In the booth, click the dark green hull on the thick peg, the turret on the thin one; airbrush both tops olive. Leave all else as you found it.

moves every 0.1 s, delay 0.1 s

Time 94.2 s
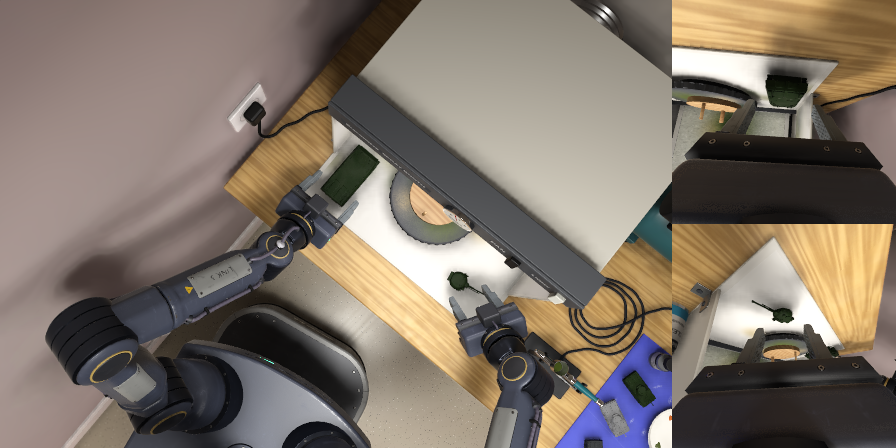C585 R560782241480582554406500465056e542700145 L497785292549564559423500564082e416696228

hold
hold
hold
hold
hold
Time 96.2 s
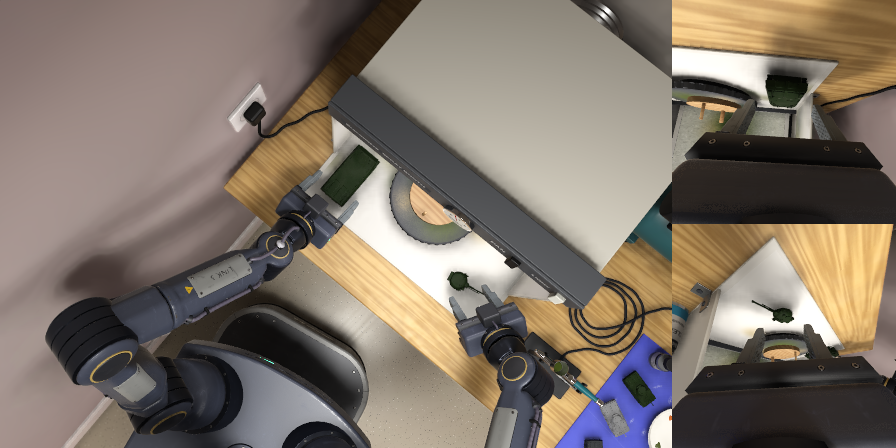C585 R560782241480582554406500465056e542700145 L497785292549564559423500564082e416696228

hold
hold
hold
hold
hold
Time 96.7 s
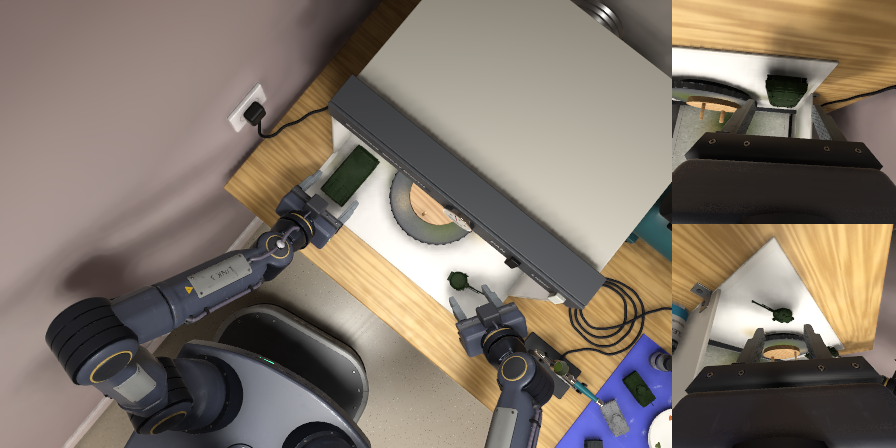C585 R560782241480582554406500465056e542700145 L497785292549564559423500564082e416696228

hold
hold
hold
hold
hold
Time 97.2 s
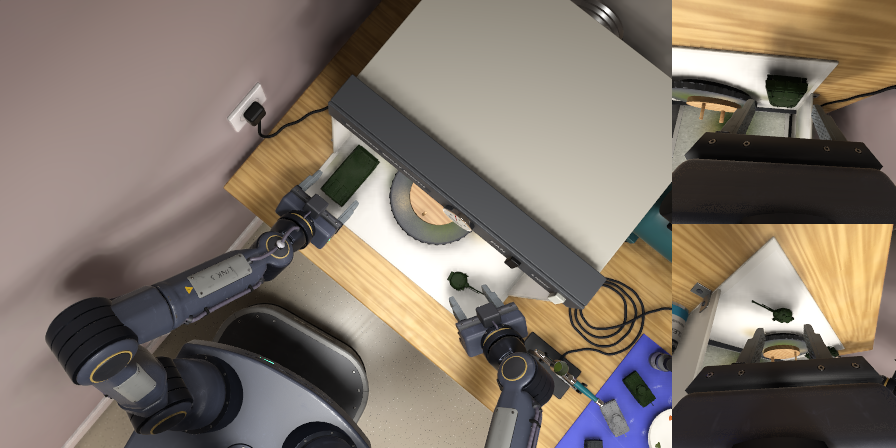C585 R560782241480582554406500465056e542700145 L497785292549564559423500564082e416696228

hold
hold
hold
hold
hold
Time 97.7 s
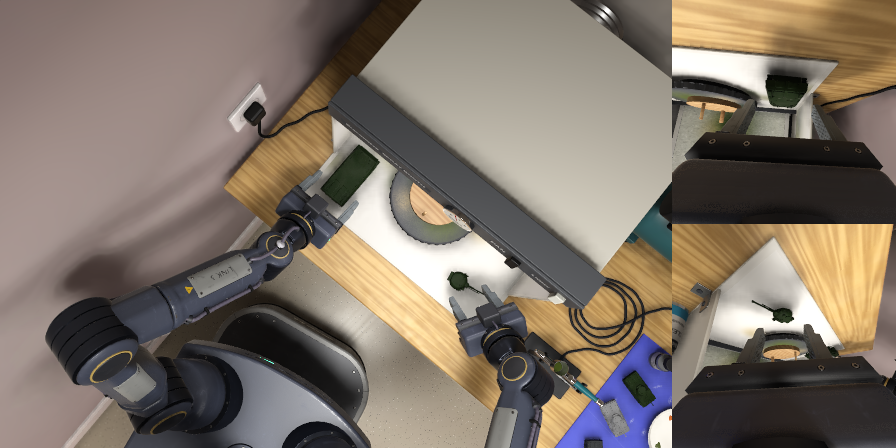C585 R560782241480582554406500465056e542700145 L497785292549564559423500564082e416696228

hold
hold
hold
hold
hold
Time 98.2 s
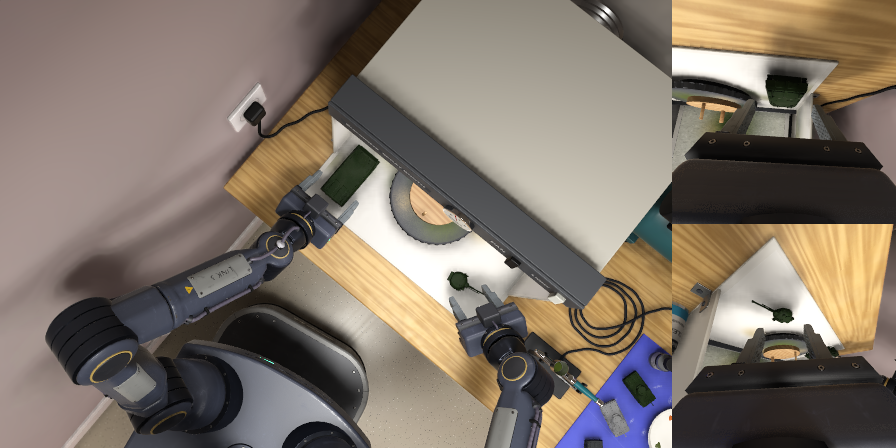C585 R560782241480582554406500465056e542700145 L497785292549564559423500564082e416696228

hold
hold
hold
hold
hold
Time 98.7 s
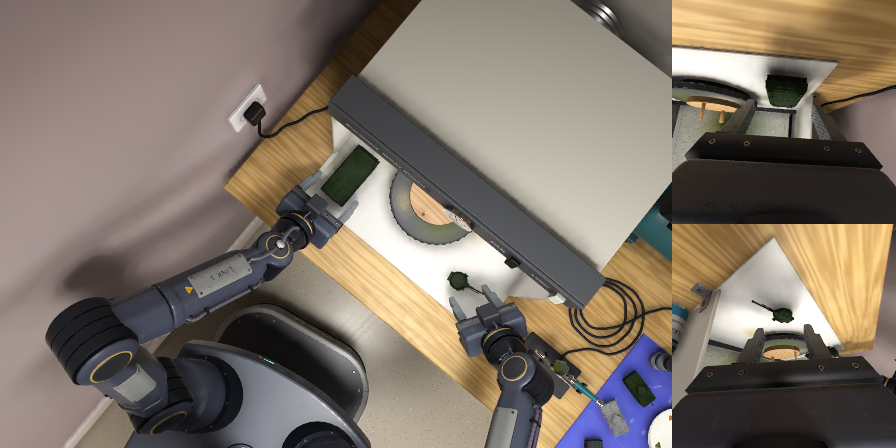C585 R560782241480582554406500465056e542700145 L497785292549564559423500564082e416696228

hold
hold
hold
hold
hold
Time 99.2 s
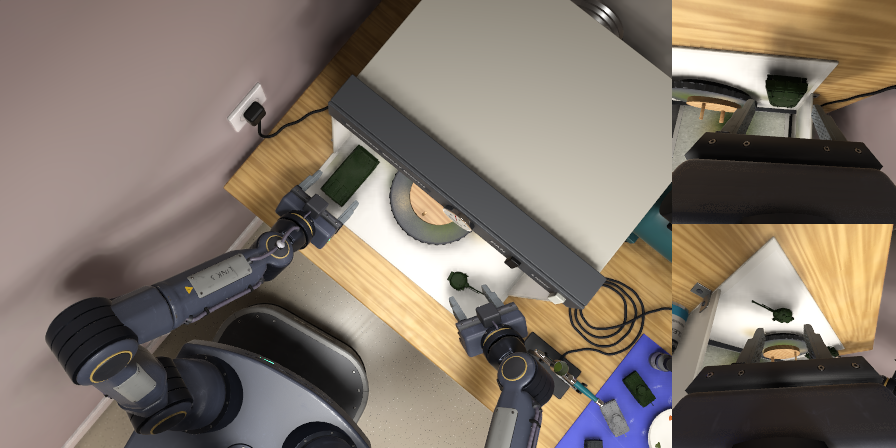C585 R560782241480582554406500465056e542700145 L497785292549564559423500564082e416696228

hold
hold
hold
hold
hold
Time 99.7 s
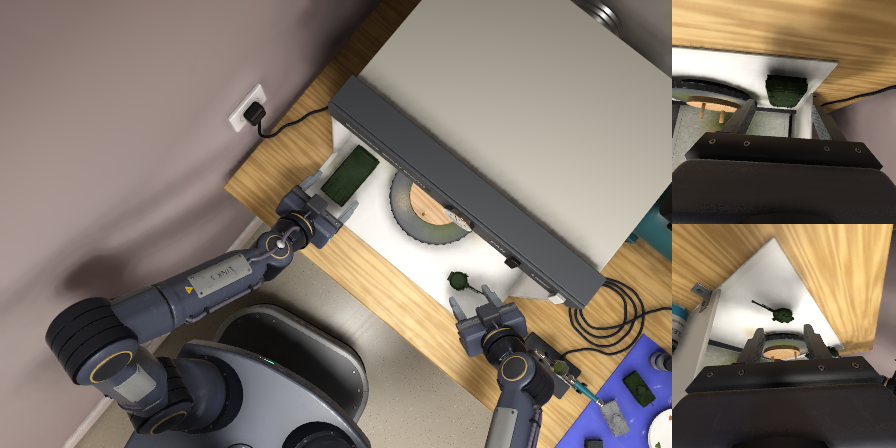C585 R560782241480582554406500465056e542700145 L497785292549564559423500564082e416696228

hold
R499502501 L500501501
R498505503 L503504504
R497510507 L506508508
R496515510 L509511511
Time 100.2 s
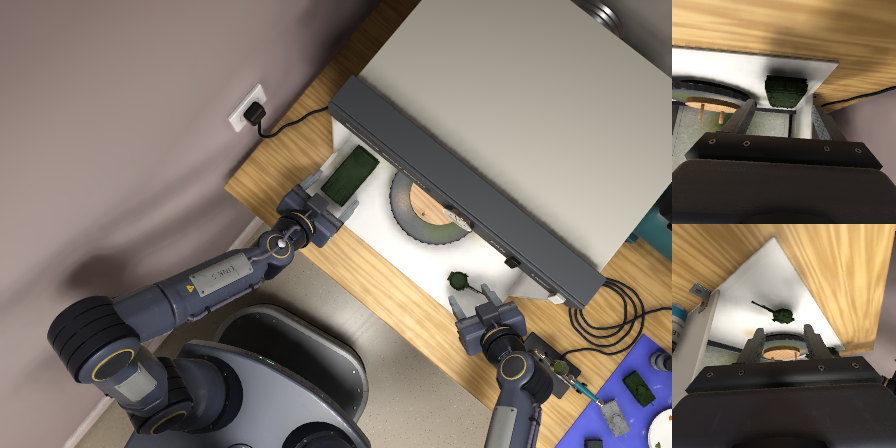C585 R560784242480582554406500465056e543700146 L498785293549564559424500564082e417697229

R496518512 L510513513500501500500
R496517512 L510513513e515510515
R496514510 L509511511e513509513
R497511508 L507509508e509508511
R498506504 L503505505e505505507
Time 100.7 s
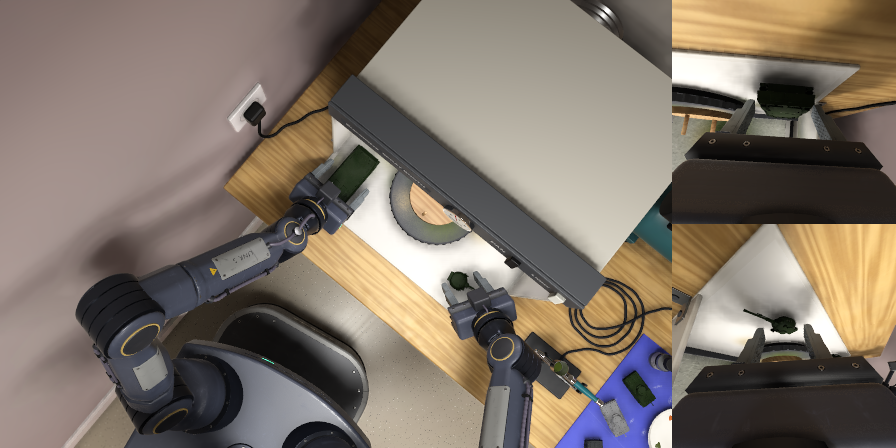C585 R558792248480582554406500465056e548704153 L504792300550565558424500565082e424701237

R498503502 L501503503e503503504
Le502501502
R499500500
hold
R500500500500499500460 L500499499500500500460
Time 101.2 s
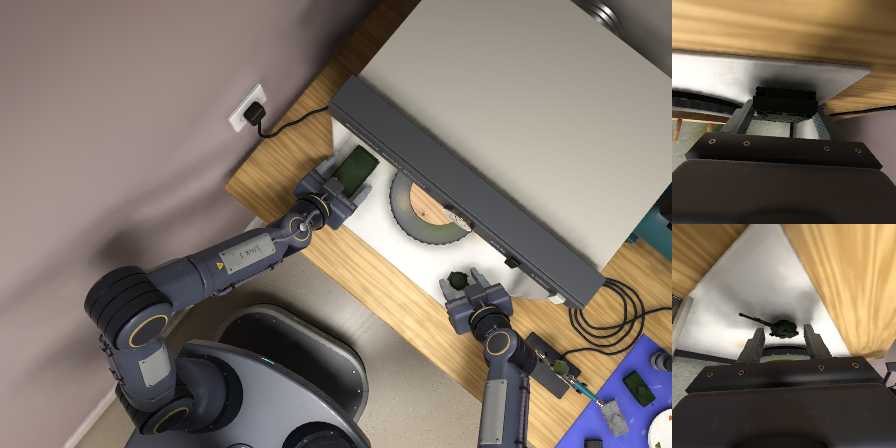C585 R558795249480582554406500465056e549704154 L505794301550564558424500565082e426703239

R500499500500499500460 L500499499500500500460
R499499499500500500460 L499499499501500500460
L499500500501500500460
R499499499501500500460 L499499500500500500460
R500499500501500500490 L500499499500500500490
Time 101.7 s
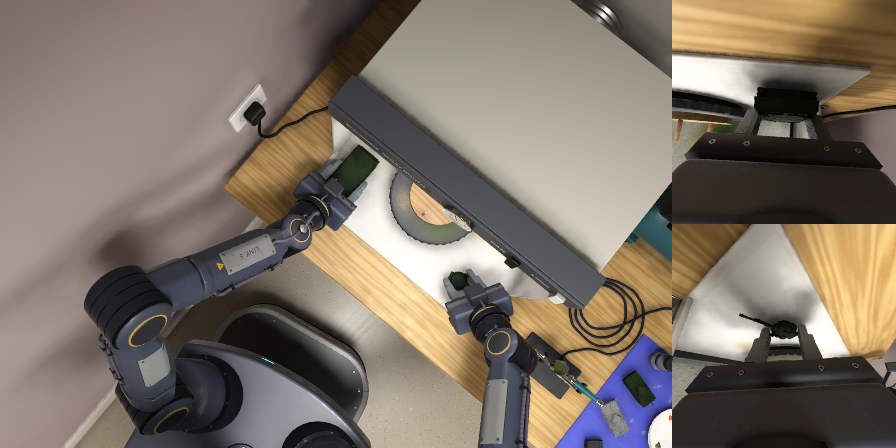C585 R557795249480582553406500465036e549705154 L505794301550564559424499565055e426703239

R500499500500500500490 L500499499500500499490
R499497500500500500490 L499497500500500499490
R499494499 L500494500
R500490500501501500500 L503490499
R500486501501503500500 L508486498
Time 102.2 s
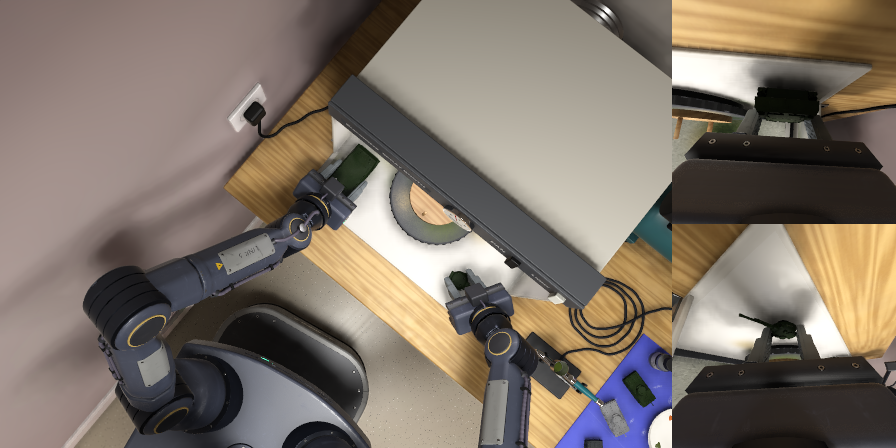C585 R558794249480582554406500465035e549704154 L505793301550564558424500565055e425702238

R501482502503505500500 L516482497
R503479503505507500500 L524478496
R504478504506510500500 L533477495500499500500
R505477505507513500500 L540478493
R505477506508514500500 L544479492
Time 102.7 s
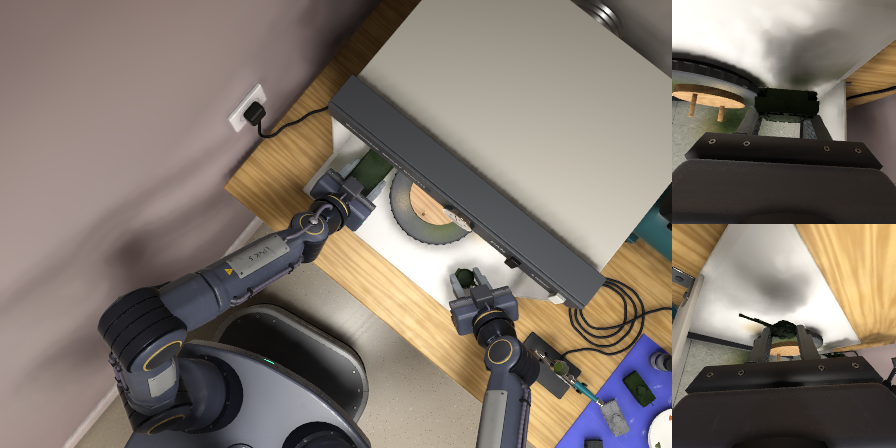C585 R559784251486578561403502475035e544701150 L516783300550564559424500565055e432700232

R505477506509514500500 L544478493
R506477506509514500500 L544478493
R506477506509514500500 L542480494500499500500
R506478506508514500500 L538484495
R506478505508514499500 L533490497
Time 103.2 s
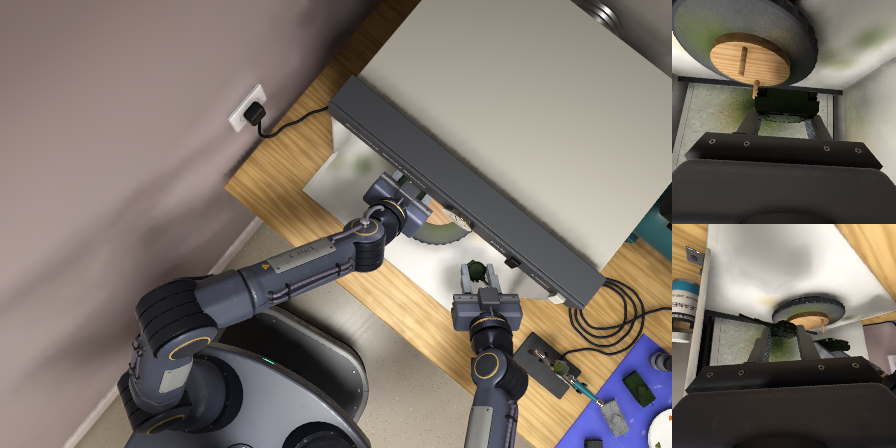C585 R563773254504567574400503502035e538698144 L539773296549565559423500564055e443705235

R505478505508514499500 L526497500
R505478504508514500500 L521502501
R504481504507512500500 L514505502
R503484503506509500500 L509506502
R501489502504506500500 L504504502
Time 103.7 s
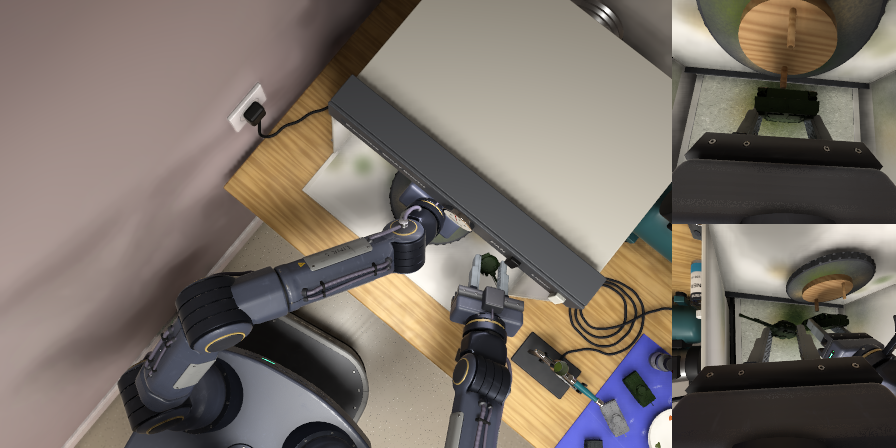C585 R566762257523556579404502527035e530694143 L553772296548565559423500564055e454712236

R501493501502504500500 L502502502
R500496500501502500500
hold
hold
hold
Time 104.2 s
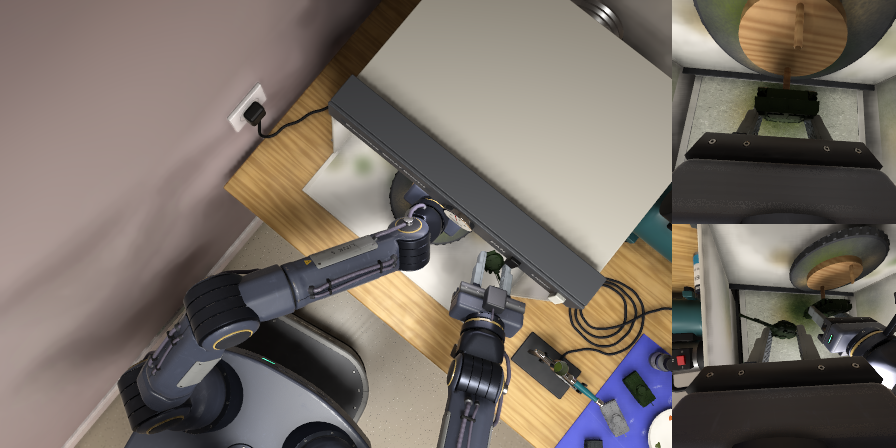C585 R567758258528553580406500533035e527693144 L555773297549564559423500564055e456714237

hold
hold
hold
hold
hold
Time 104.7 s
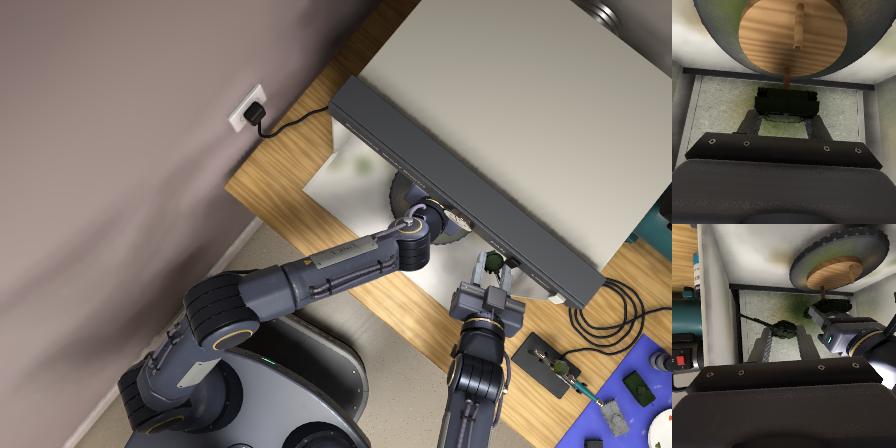C585 R567758258528553580406500533035e527693144 L555773297549564559423500564055e456714237

hold
hold
hold
hold
hold
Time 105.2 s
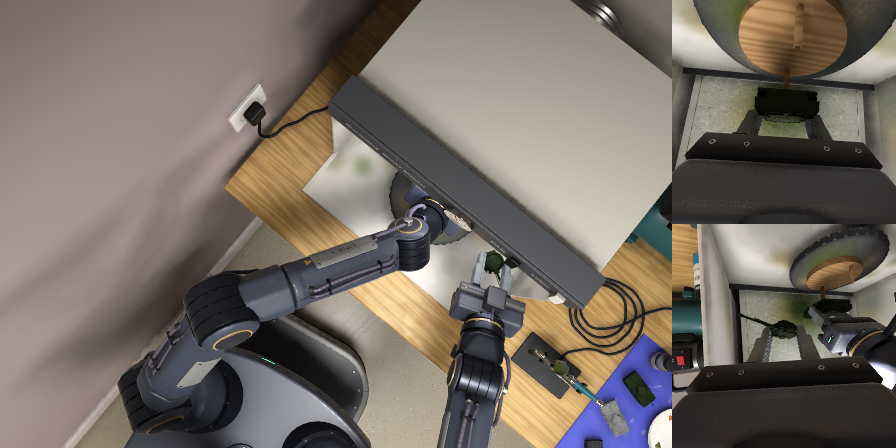C585 R567758258528553580406500533035e527693144 L555773297549564559423500564055e456714237

hold
hold
L499500499
hold
L498501499
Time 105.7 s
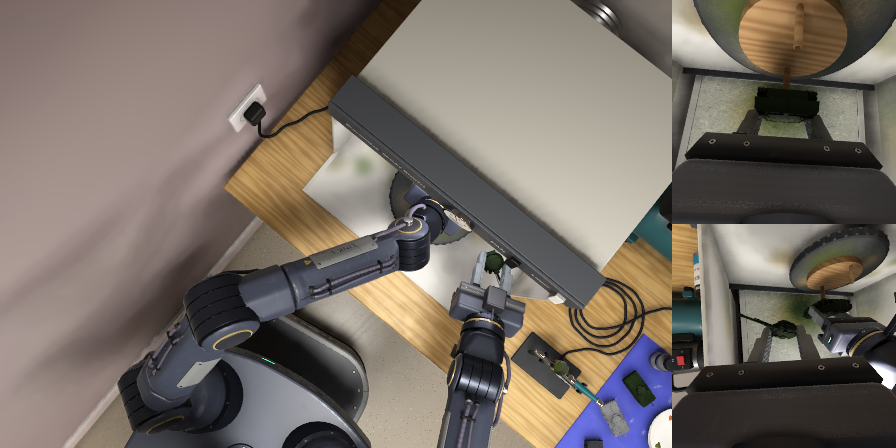C585 R567758258528553580406500533035e527693144 L555773297549564559423500564055e456714237

L498502499
L498504499
L498505499
L498506500
L499505500
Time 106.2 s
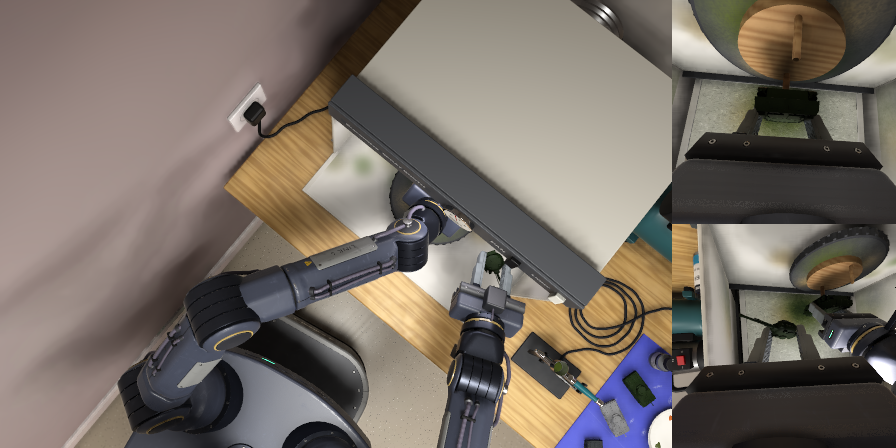C585 R567758258528553580406500533035e527693144 L555776297549564559423500564055e456714236

L499505500
L499504499
L499503499
hold
L499504499
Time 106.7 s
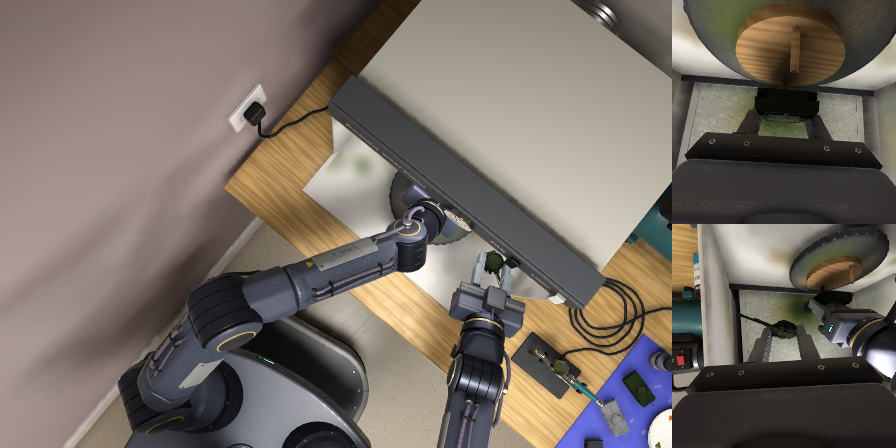C585 R567758258528553580406500533035e527693144 L554777297549564559423499564055e457714236

hold
hold
hold
hold
L499505500
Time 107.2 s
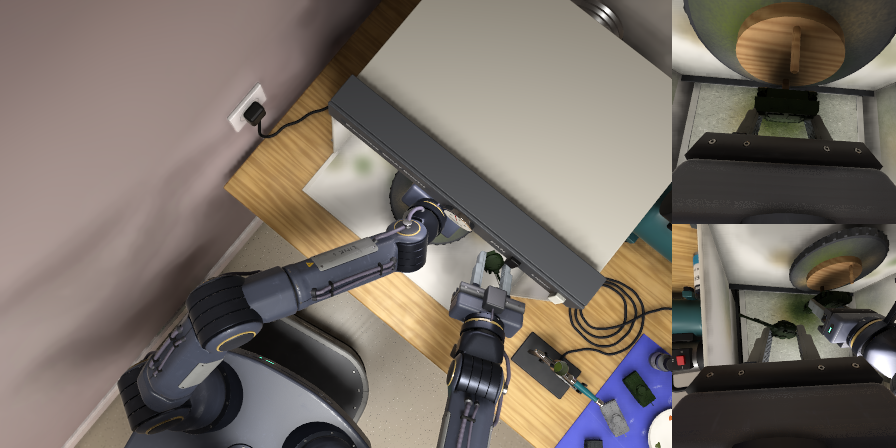C585 R567758258528553580406500533035e527693144 L554777297549564559423499564055e457714236

L499506500
L499509500499500500500
L499512500498500501500
L499516500
L499520500
